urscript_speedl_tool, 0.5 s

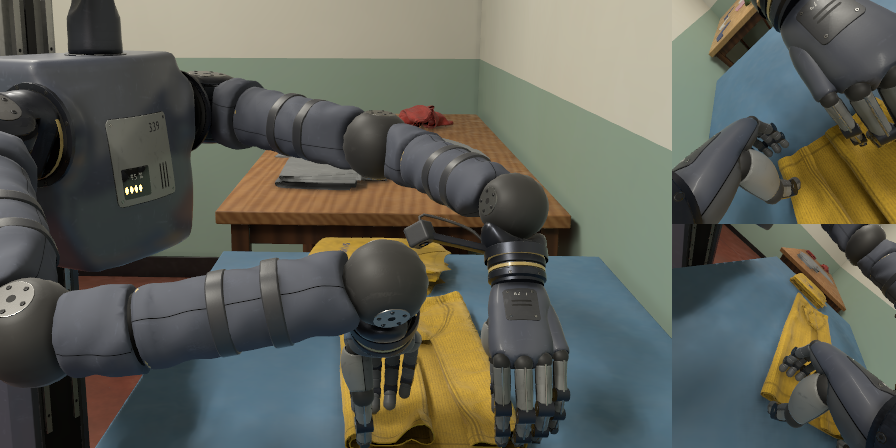R 29 404 842, 0 99 11, 3 -11 99, 46, tips 15 17 125, 21 77 125, 4 77 126, -13 78 122, -28 80 109. L 172 404 839, 0 100 6, 3 -6 100, 46, tips 15 -16 124, 21 -77 125, 4 -77 125, -13 -78 122, -28 -79 110. Base. Camera 438, 0 23 97, 100 0 0

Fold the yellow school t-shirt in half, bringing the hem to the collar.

speedl(in_tool([-0.001, -0.002, 0.032, 0.00, 0.00, 0.00]), a=5) # right
rq_move(133) # right
set_thumb([0.000, 0.000, 0.000]) # right
set_index([0.000, 0.000, 0.000]) # right
set_middle([0.000, 0.000, 0.000]) # right
set_ring([0.000, 0.000, 0.000]) # right
set_little([0.000, 0.000, 0.000]) # right
speedl(in_tool([0.001, -0.002, 0.033, 0.00, 0.00, 0.00]), a=5) # left
rq_move(133) # left
set_thumb([0.000, 0.000, 0.000]) # left
set_index([0.000, 0.000, 0.000]) # left
set_middle([0.000, 0.000, 0.000]) # left
set_ring([0.000, 0.000, 0.000]) # left
set_little([0.000, 0.000, 0.000]) # left
set_base([0.000, 0.000, 0.000])
